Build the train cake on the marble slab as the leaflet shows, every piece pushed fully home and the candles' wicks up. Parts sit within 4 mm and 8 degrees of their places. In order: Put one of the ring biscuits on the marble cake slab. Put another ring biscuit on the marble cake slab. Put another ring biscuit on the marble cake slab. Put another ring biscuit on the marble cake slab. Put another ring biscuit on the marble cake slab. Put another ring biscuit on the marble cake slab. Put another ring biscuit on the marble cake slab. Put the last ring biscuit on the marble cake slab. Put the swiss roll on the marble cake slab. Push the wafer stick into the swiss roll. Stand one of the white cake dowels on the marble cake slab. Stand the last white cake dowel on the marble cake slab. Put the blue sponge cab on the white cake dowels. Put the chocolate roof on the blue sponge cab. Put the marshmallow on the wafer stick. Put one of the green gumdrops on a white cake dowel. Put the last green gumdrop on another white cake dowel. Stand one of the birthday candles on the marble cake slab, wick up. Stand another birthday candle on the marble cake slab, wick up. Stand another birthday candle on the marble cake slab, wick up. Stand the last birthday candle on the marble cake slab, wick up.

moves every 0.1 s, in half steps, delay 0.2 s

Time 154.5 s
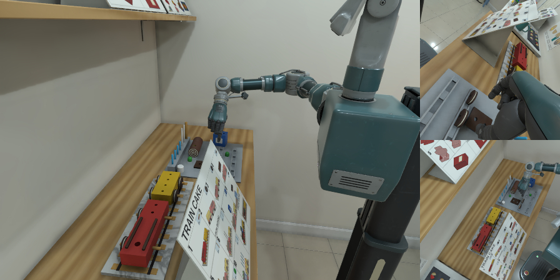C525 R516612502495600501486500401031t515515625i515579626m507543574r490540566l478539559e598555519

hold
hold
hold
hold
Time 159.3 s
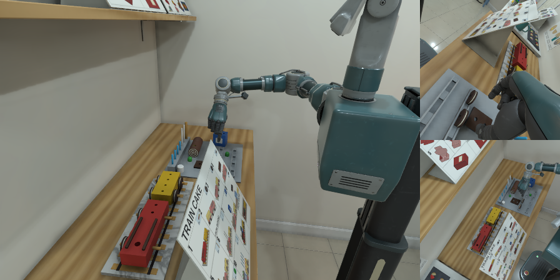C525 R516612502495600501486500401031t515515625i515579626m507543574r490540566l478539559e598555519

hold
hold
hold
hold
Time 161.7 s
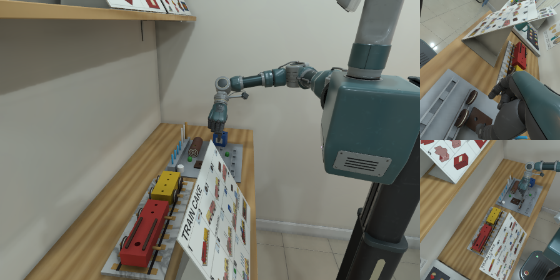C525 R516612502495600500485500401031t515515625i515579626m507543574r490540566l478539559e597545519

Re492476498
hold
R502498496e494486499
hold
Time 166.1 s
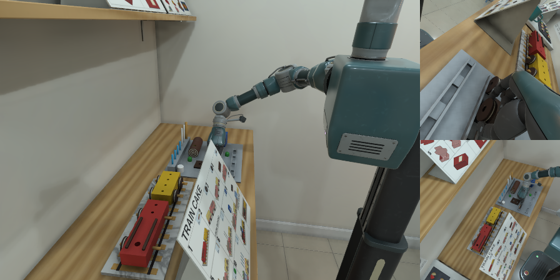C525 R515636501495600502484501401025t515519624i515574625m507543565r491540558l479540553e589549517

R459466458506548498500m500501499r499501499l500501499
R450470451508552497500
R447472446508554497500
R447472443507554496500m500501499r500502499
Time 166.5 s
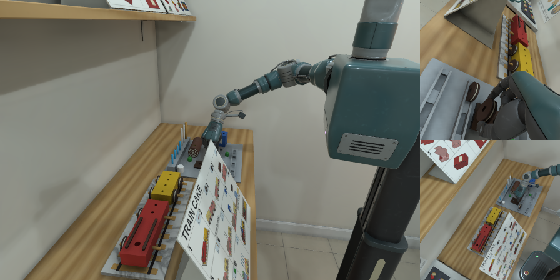C525 R508629494498600507455505411025t515519624i515574625m507544564r490541557l478542552e589544517

R448474441507556496500
R450474440507556496500e449466490
R451474439504554495500e445462488
R454474439503554493500
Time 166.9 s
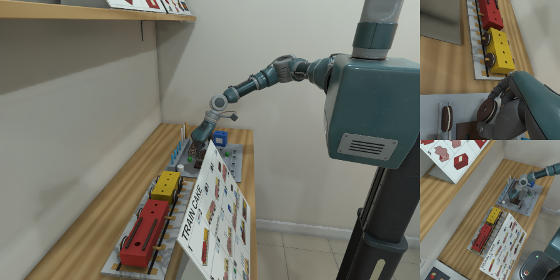C525 R497624483504599512426511434026t515519624i515574625m507545563r490543556l478542551e581538516

R456474438503556493500
R457472437503556493500
R458474434503556493500
R463474434503556493500
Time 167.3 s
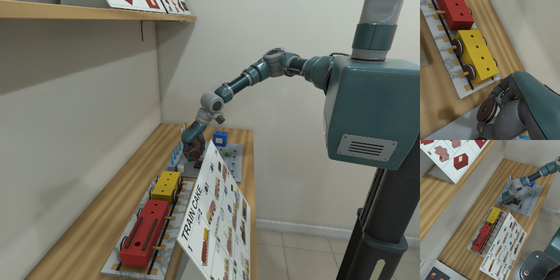C525 R487619471513599510407515466026t515519624i515574625m507545563r490543556l478542551e569533512

R466476432503556493500
R468478431500556493500
R471480428500556493500
R475480428499554491500e430496445
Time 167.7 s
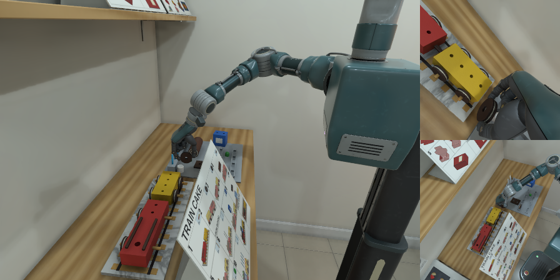C525 R480614457520598504402520504026t515519624i515574625m507545563r490543556l478542551e555532504

R479482426499554491500e434494440
R483488425497554492500e437498438
R488494425497554495500
R492500424497554495500
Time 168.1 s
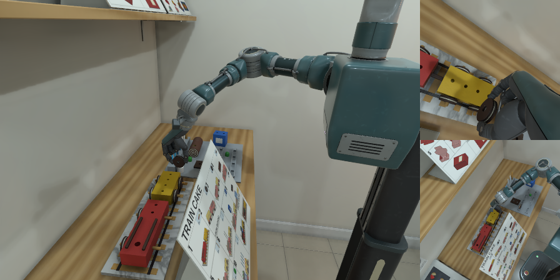C525 R475611442526596494412526540026t515519624i515574625m507545563r490543556l478542551e541532492

R497508424496554493500
R502518425496554493500
R507528429494554494500e465530442
R510538434494554494500e472536444
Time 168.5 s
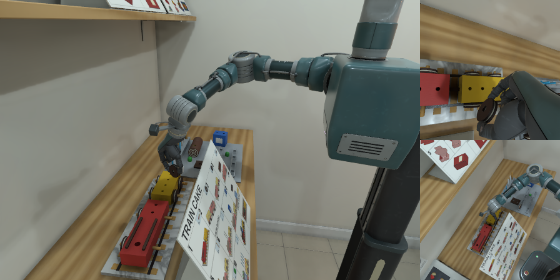C525 R474613427525595481434531569026t515519624i515574625m507545563r490543556l478542551e532536480

R511546439495554496500e476538447
R514554444493554497500
R515558450493554497500
R512546464494544499500
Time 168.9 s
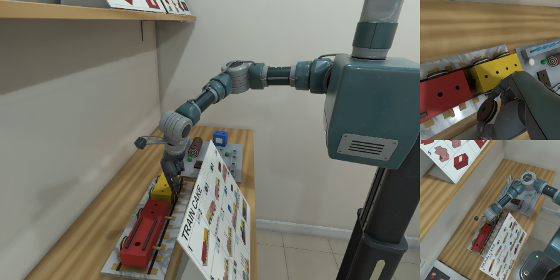C525 R476622414518593468465536586026t515519624i515574625m507545563r490543556l478542551e527543469

R507526481497524499500
hold
R502498499
hold
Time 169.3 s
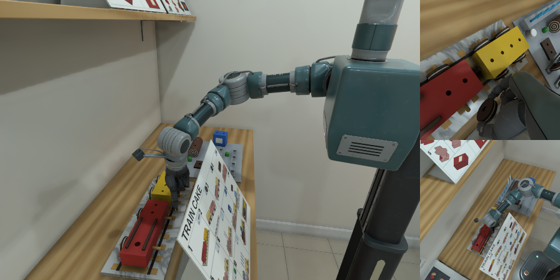C525 R477628409512592463484539591026t515519624i515574625m507545563r490543556l478542551e526549466

R502504496500502500500
R506526484497520499500
R511550472494538502500
R513554468494542502500
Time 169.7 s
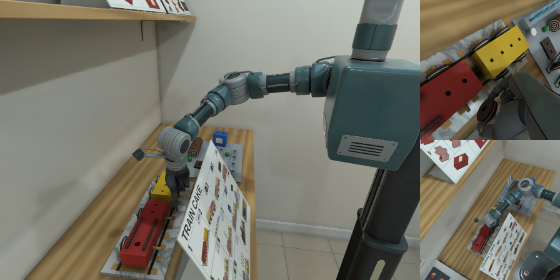C525 R477630409510592461488540591026t515519624i515574625m507545563r490543556l478542551e526551465

R509544477496536500500
R506524487497520499500e501514487
R504510495
hold
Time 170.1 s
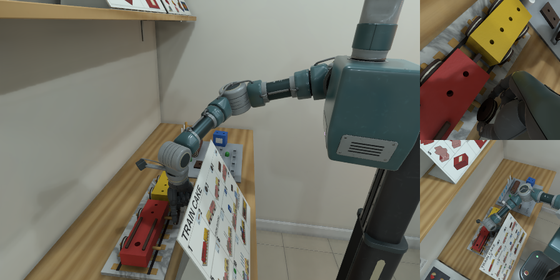C525 R479639404500590457510543590026t515519624i515574625m507545563r490543556l478542551e527558461

hold
hold
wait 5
R494498502499502503500
R487498501500502504500
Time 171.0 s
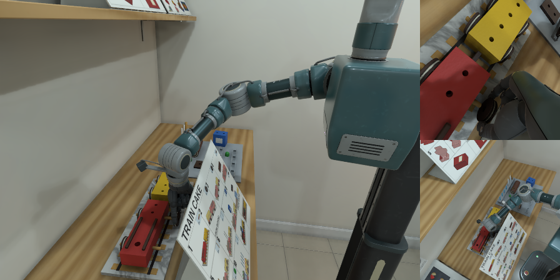C525 R479639404500590457510543590026t515519624i515574625m507545563r490543556l478542551e527558461

R485498502
R486500500
R484500501
R483502499
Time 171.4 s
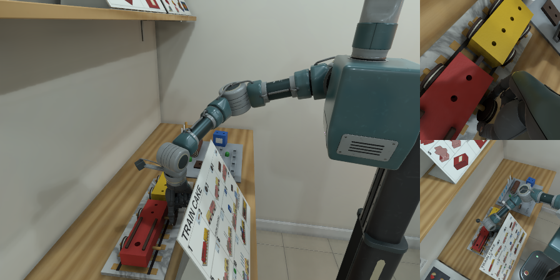C525 R476639405498590457510543590026t515519624i515574625m507545563r490543556l478542551e526557460

hold
hold
R502498499
hold
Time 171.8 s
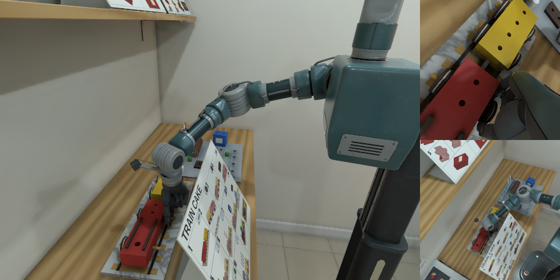C525 R473639405498590457510543590026t515519624i515574625m507545563r490543556l478542551e526558459

hold
hold
Rt500506499i501493499
Rt500501500i500499500
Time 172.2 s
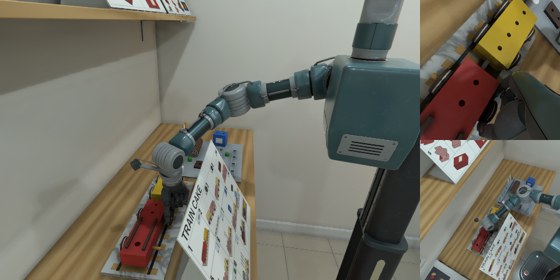C525 R473639405498590457510543590026t515519624i515574625m507545563r490543556l478542551e526558459

Rt500499500i500501500
Rt500499500i500502500
Rt500498500i500502500
Rt500497500i500502500
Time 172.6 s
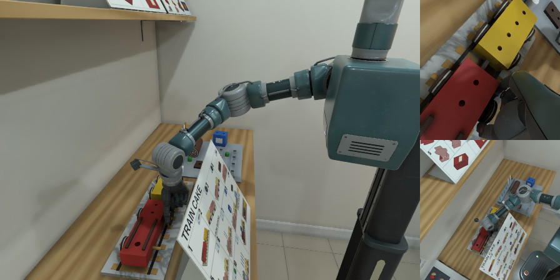C525 R473639405498590457510543590029t515517624i515576625m507545563r490543556l478542551e526558459

Rt500495500i500504500m500499504r500499502l500499501
Rm500499506r500500504l500500503
Rm500500506r500499503l500499503
Rm500500506r500498506l501497504
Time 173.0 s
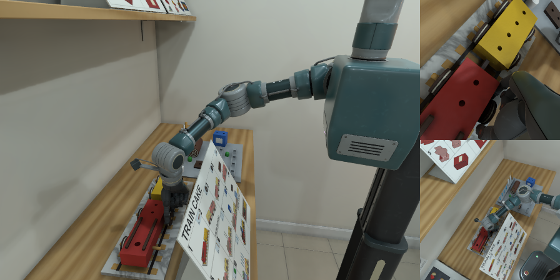C525 R473639405498590457510543590034t514513624i515580625m507544566r490542558l478541553e526558459

R505500497m500499505r500498505l501498505
R514500496m499499504r500500503
R521500496r500500502
R524500497m500500501r500500502l500500501
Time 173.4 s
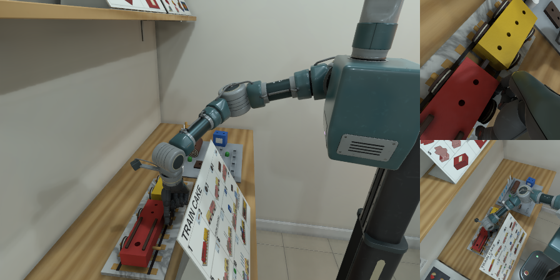C525 R474639405498590457510543590035t514512624i515581625m506543573r490541564l479539558e526558459

R518500498l500500501
R511500498
hold
hold
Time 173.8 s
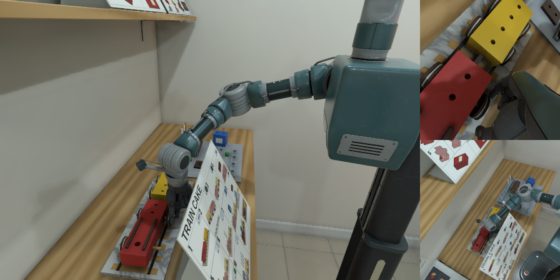C525 R478639404498590457510543590035t514512624i515581625m506543574r490541566l478539559e527558461

hold
Rt500502500i500498500
Rt500508500i500493500
Rt500512500i500488500
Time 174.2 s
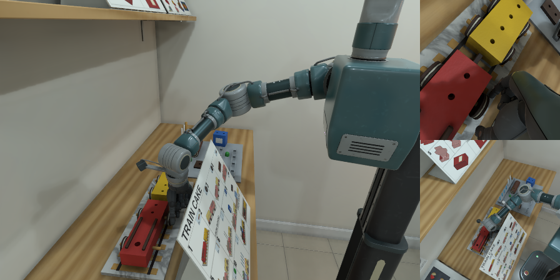C525 R478639404498590457510543590035t515512624i515580625m506543574r490541566l478539559e527558461

Rt500511500i500488500
Rt501510500i501489500
Rt500508500i500494500
Rt500503500i500496500
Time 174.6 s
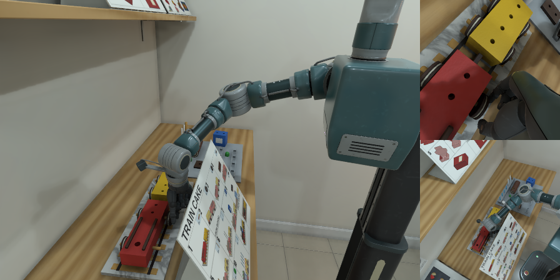C525 R478639404498590457510543590015t515525624i515567626m506543574r490541566l478539559e527558461

Rt500503500
Rt501502499i501495499
Rt501500500i500499500
Rt500501500
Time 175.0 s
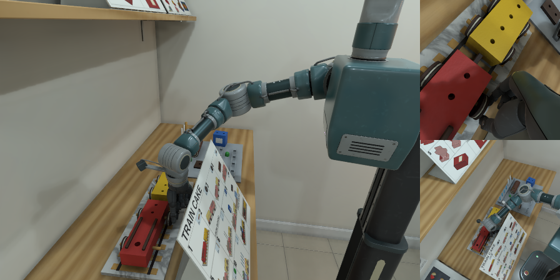C525 R478639404498590457510543590008t515530624i515562625m506543574r490541566l478539559e527558461

R497498499
R491498501i500501500
R488498500
R487500499
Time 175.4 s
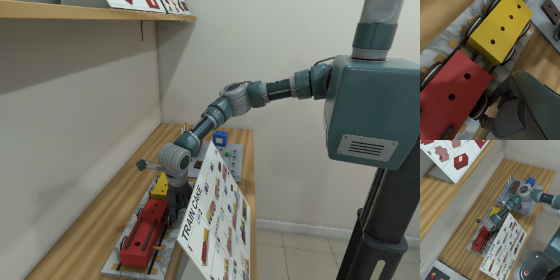C525 R477639405498590457510543590007t515531624i515562626m506543574r490541566l478539559e527558461

hold
hold
hold
hold
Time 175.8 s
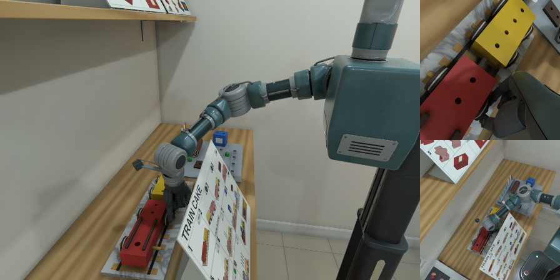C525 R475639405498590457510543590007t515531624i516562625m506543574r490541566l478539559e526558460

hold
hold
hold
hold
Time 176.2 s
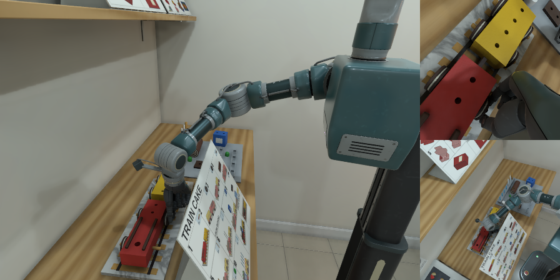C525 R475639405498590457510543590007t515531624i516562625m506543574r490541566l478539559e526558460

hold
hold
hold
hold
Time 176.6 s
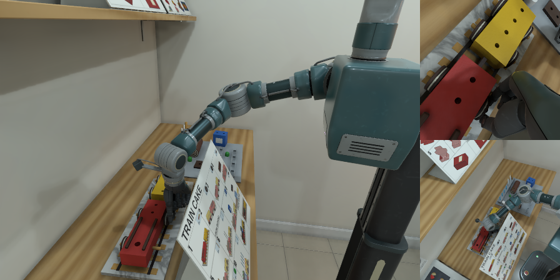C525 R475639405498590457510543590007t515531624i516562625m506543574r490541566l478539559e526558460

hold
hold
hold
hold
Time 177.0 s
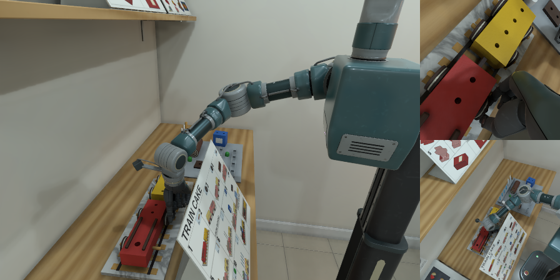C525 R475639405498590457510543590007t515531624i516562625m506543574r490541566l478539559e526558460

hold
hold
hold
hold
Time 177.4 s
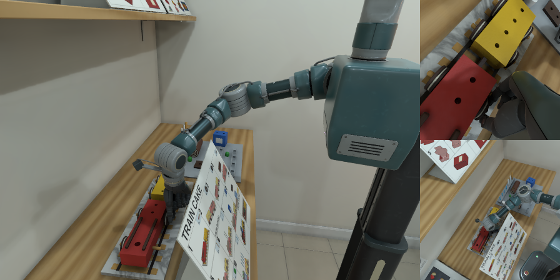C525 R475639405498590457510543590007t515531624i516562625m506543574r490541566l478539559e526558460

hold
hold
hold
hold
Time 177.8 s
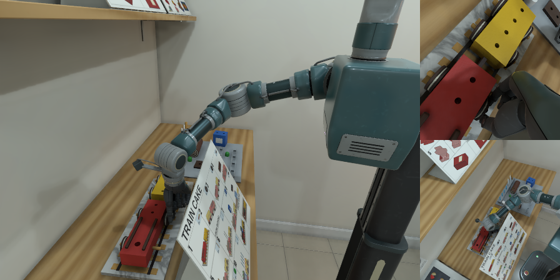C525 R475639405498590457510543590007t515531624i516562625m506543574r490541566l478539559e526558460

hold
hold
hold
hold
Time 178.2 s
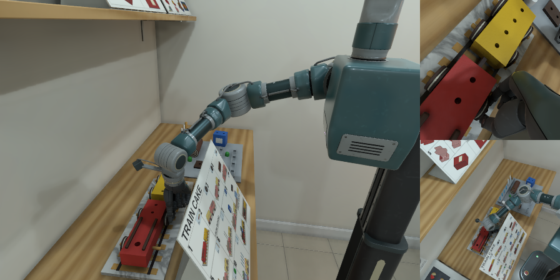C525 R475639405498590457510543590007t515531624i516562625m506543574r490541566l478539559e526558460

hold
hold
hold
hold
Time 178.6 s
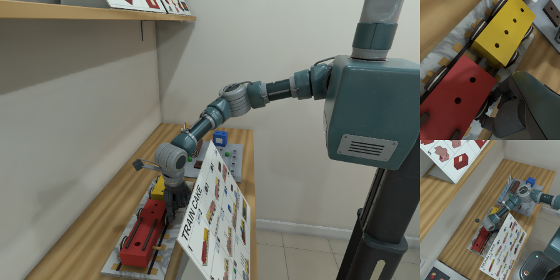C525 R475639405498590457510543590007t515531624i516562625m506543574r490541566l478539559e526558460

hold
hold
hold
hold
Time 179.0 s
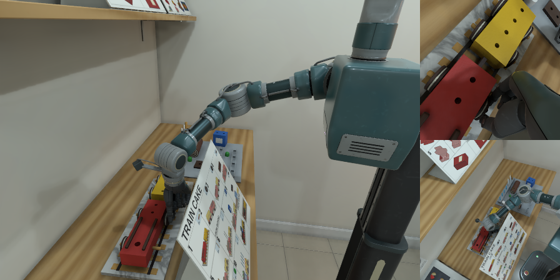C525 R475639405498590457510543590007t515531624i516562625m506543574r490541566l478539559e526558460

hold
hold
hold
hold
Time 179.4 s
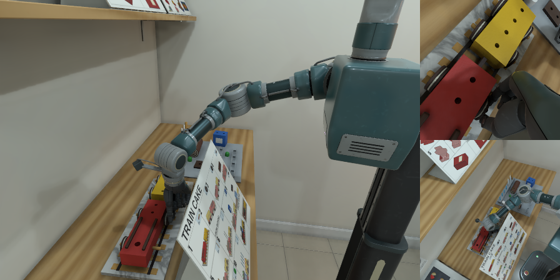C525 R475639405498590457510543590007t515531624i516562625m506543574r490541566l478539559e526558460

hold
hold
hold
hold
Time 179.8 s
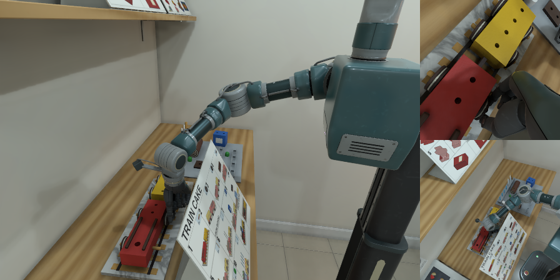C525 R475639405498590457510543590007t515531624i516562625m506543574r490541566l478539559e526558460

hold
hold
hold
hold
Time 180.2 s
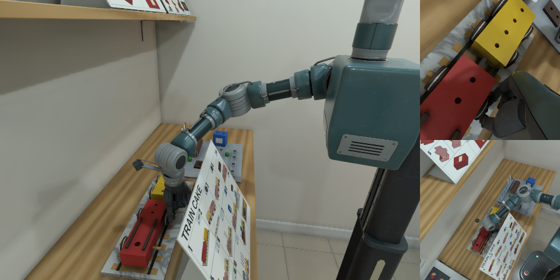C525 R475639405498590457510543590007t515531624i516562625m506543574r490541566l478539559e526558460

hold
hold
hold
hold
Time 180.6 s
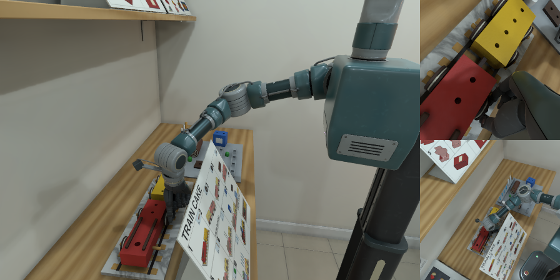C525 R475639405498590457510543590007t515531624i516562625m506543574r490541566l478539559e526558460

hold
hold
hold
hold
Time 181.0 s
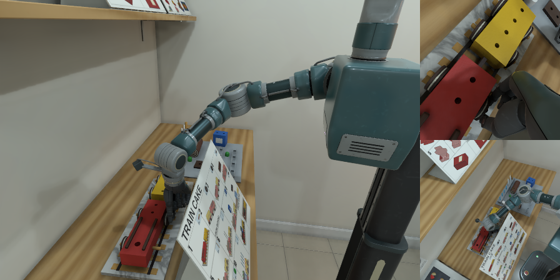C525 R475639405498590457510543590007t515531624i516562625m506543574r490541566l478539559e526558460

hold
hold
hold
hold
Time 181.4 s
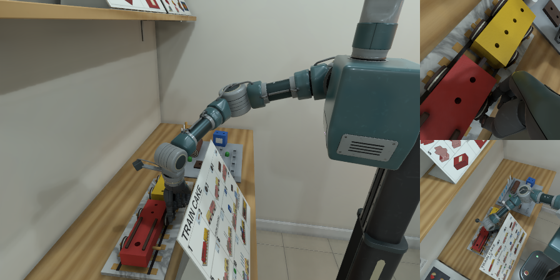C525 R475639405498590457510543590007t515531624i516562625m506543574r490541566l478539559e526558460

hold
hold
hold
hold
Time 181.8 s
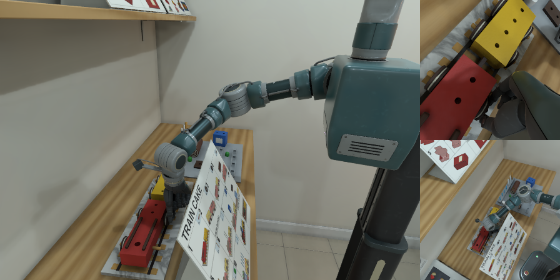C525 R475639405498590457510543590007t515531624i516562625m506543574r490541566l478539559e526558460

hold
hold
hold
hold
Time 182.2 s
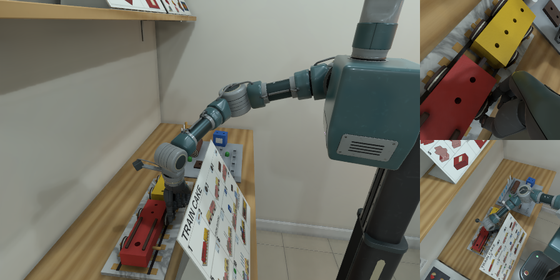C525 R475639405498590457510543590007t515531624i516562625m506543574r490541566l478539559e526558460

hold
hold
hold
hold
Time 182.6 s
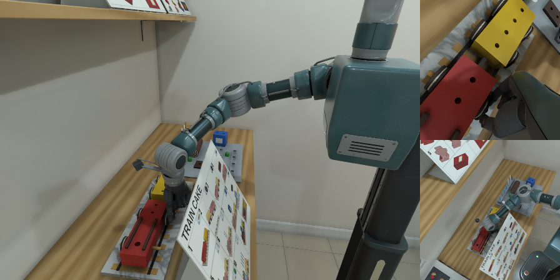C525 R475639405498590457510543590007t515531624i516562625m506543574r490541566l478539559e526558460

hold
R509478499
R515458502t500497500i500503500e497474518
R514452515t500491500i500509500
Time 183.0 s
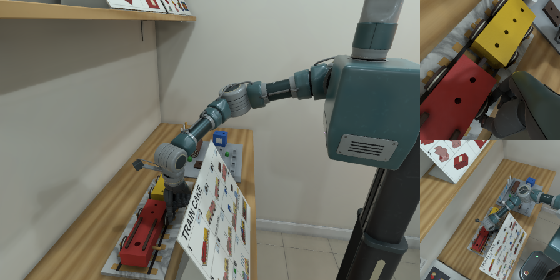C525 R475638405498590457510543590007t515531624i516563625m506543574r490541566l478539559e526558460

R512462530t500486500i500514500
R510474560t500487500i499513500
R513482584
R518488602e539484580
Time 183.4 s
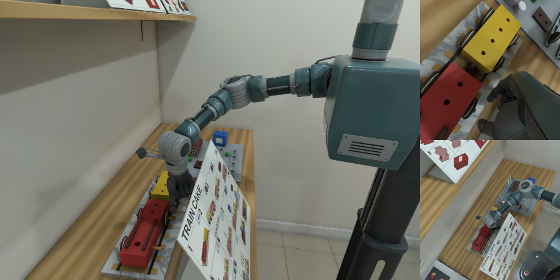C525 R478630411498590457510543590026t515518624i515576626m506543574r490541566l478539559e528552469

R524492608i500501500e544480581
R531494608506500498500e543478572
R536494605512500497500e541480561
R540494600519500497500e542480554
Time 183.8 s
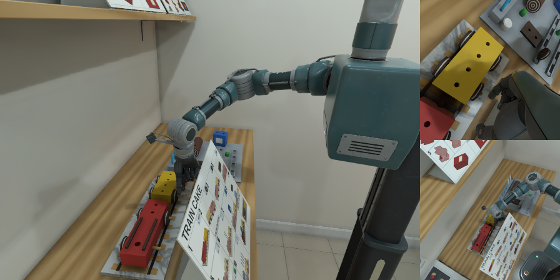C525 R482628433498591458510542590032t515515624i515579625m506543574r490541566l478539559e537548485

R545494600524502497500e540482548
R550496596526502496500e536478541
R556498595526502496500
R559502593526502496500
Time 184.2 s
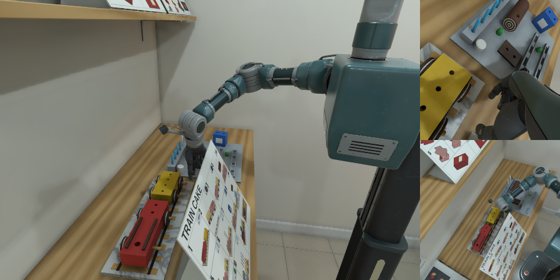C525 R491627454499596471512528595032t515515624i515579625m506543574r490541566l478539559e545544495

R562506591526502496500
R566512586526502496500e542494533
R565516580524502497500e539496527
R555518564521500496500e529498519
